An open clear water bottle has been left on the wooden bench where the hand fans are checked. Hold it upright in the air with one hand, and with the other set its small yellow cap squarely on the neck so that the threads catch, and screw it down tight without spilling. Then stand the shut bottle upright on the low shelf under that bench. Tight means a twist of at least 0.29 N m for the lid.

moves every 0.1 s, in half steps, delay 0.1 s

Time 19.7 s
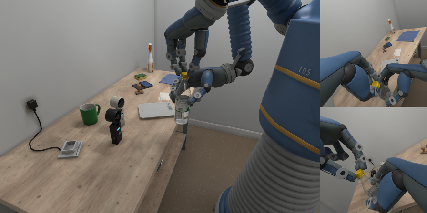C530 R524581412445542428421500561051t527535698i537611699m507613699r478609693e576458465 L524552412500600501564501423020t527450698i542404700m511404699r481431590e598474292

L503500507
hold
L503500506
hold
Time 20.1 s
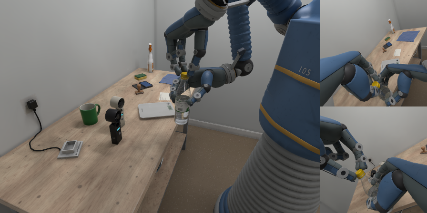C530 R524581412445542428421500561051t527535698i537611699m507613699r478609693e576458465 L524552412500600501564501423020t527450698i542404700m511404699r481431590e598474292

hold
Lt501493499i499504499m500503499
Lt500499500i500501500m500501500
Lt500501500i500499500m500499500
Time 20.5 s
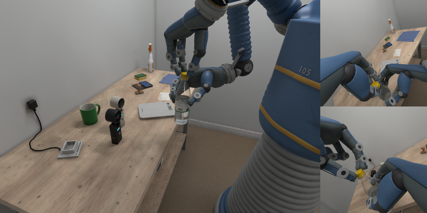C530 R524581412445542428421500561051t527535698i537611699m507613699r478609693e576458465 L524552412500600501564501423021t527450699i542404700m511404700r481431590e598474292

Lt500502500i500497500m500497500
Lt500503500i500496500m500496500
Lt500505500i500492500m500493500r500501502
Lt500505499m500493500r500502508
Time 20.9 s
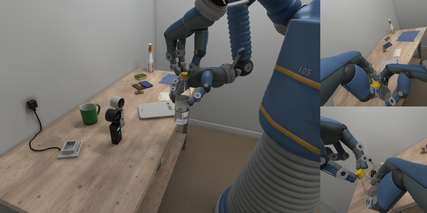C530 R524581412445542428421500561051t527535698i537611699m507613699r478609693e576458465 L524552412500600501564501423026t526453699i542401700m511401700r481431590e598474292

Lt500502499i500496500m500496500r500504510
Lt500499499r500503510
Lr500501508
L502496502498492500500i499501499r500500506
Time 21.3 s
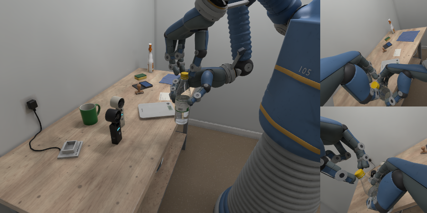C530 R524581412445542428421500561051t527535698i537611699m507613699r478609693e576457465 L524552412500600501564501423035t526456698i542395700m511395700r482435602e598474292

L502498502498470500500
L503498504500450500500
L503498506500436502500e503444538
L503496504500428502500e495452548
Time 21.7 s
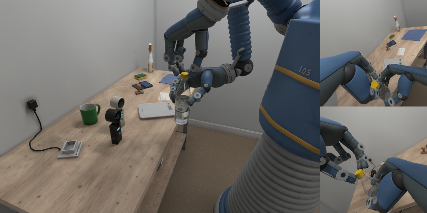C530 R524581412445542428421500561051t527535698i537611699m507613699r478609693e576457465 L524553412501600501577500436034t526456698i541396699m511395700r482435606e600467295

L503498504498424500500e485460560
L503498504498420500500
L503500504498412500500
L501498504496402501500e471454617
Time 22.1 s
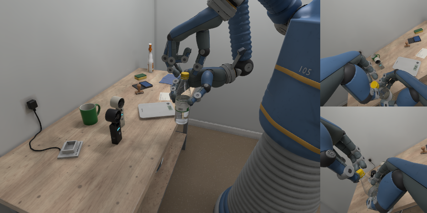C530 R524581412445542428421500561051t527535698i537611699m507613699r478609693e576458465 L524553412500600502597500476034t526455698i541396699m511395700r482435606e598458306

L503498504496394501500
L503498504496384499500
L503498504496378499500
L503498504496374499500
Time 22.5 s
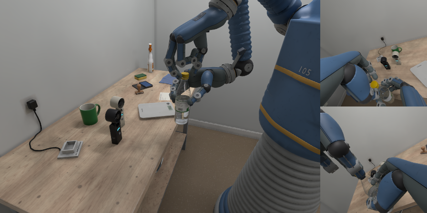C530 R524581412445542428421500561051t527535698i537611699m507613699r478609693e576458465 L524553412500600503592499538034t526455698i541396699m511395700r482435606e594451328

L503500504496374499500
L504500501496374499500
L504500501496374499500
L504500501496372499500
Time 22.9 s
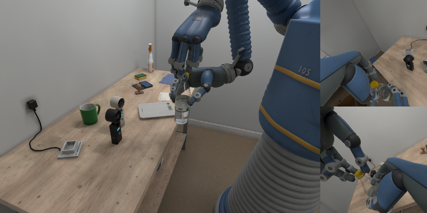C530 R524581412445542428421500561051t527535698i537611699m507613699r478609693e576457465 L524554412500600502542498591034t526455698i541396699m511395700r482435606e589454353

Ri499489498m501494498 L507500503496388499500
L506500501498428498500
hold
hold
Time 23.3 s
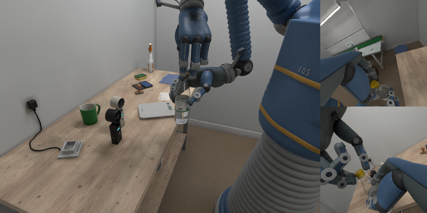C530 R524581413445542428421500561051t527535698i536611699m507612699r478609693e576457465 L524554413500600500487500599034t526455698i541396699m511395700r482435606e586461365

hold
L506498499500500500500
L504498499
L502498500t500498500i500501500m500503500
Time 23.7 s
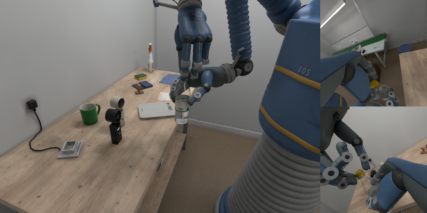C530 R524581412445542428421500561051t527535698i536611699m507612699r478608693e576457465 L524554413500600500483500599034t526455698i541396699m511395700r482435606e585462366

Lt500496500i500503500m500505500
Lm500505500
Lt500496500i500504500m500505500
Lt500497500i500504500m500505500
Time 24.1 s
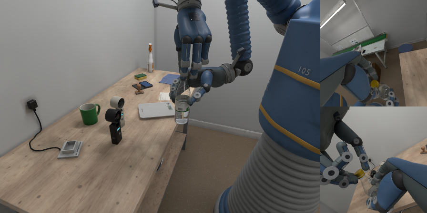C530 R524581412445542428421500561051t527535698i536611699m507612699r478608693e576458465 L524554413500600500483500599028t527452698i541398699m511400700r482435606e585462366

Lt500497500m500505500
Li500501500m500501499
Lt501485496i499505498m500506497r500500497
Lt502478493i499509497m499509495r500500495
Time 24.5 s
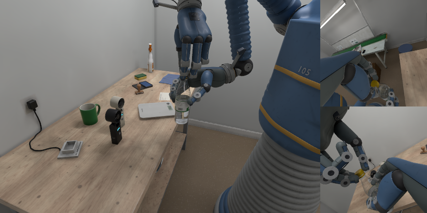C530 R524581412445542428421500561051t527535698i536611699m507612699r478608693e576458465 L524554413500600500483500599024t527451698i542401700m511403700r482435606e585462366

hold
L504496497500502502500t502480494i499511497m500511496r500500495
R504496499500498500500 L504496499500524502500t502480494i498511497r500500495e510482500
L504496497500552500500t502479494e522460486
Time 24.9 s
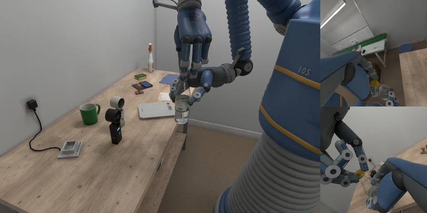C530 R524581412445542428421500561051t527535698i536611699m507612699r478608693e576457465 L524554413500600500483500599020t527448697i542401699m511404699r482435601e585462366

R504496499500496500500 L506496497500574500500t502477493i498512496m499511495r500499496
R504494497500496500500 L506494497500584500500t502474492i498514496m499513495r500499496
R502496498500494500500 L504496497500588500500t503471490i497515495m499514494r500499496
L504496497500588500500i497515495r500499496
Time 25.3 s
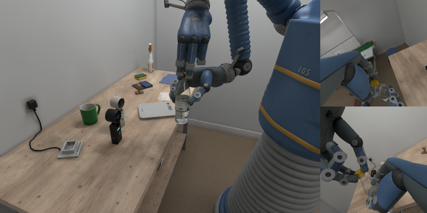C530 R524581412447542427419500559050t527535698i536611699m507612699r478608693e576457466 L524554413500600500525500597019t527448697i542401699m511404699r482434594e591452358

R502496500500496500500 L504496499502588500500r500498497
R502496500500496500500 L504496499502588502500
R504496499500496502500t500518497 L504496499502588502500
R504496499502496502500 L506496499502588502500
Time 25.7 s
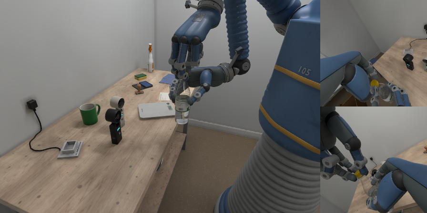C530 R524581412449542425418501557050t527536698i536611699m507612699r478608693e575457468 L524554413500600499571500571019t527447697i542401699m511404699r482432590e594447342

R504496499502496502500 L504496499502588500500
R502496500502496500500 L504496499502588500500
R502496500500494500500 L502496500502586500500
L502496500502586502500
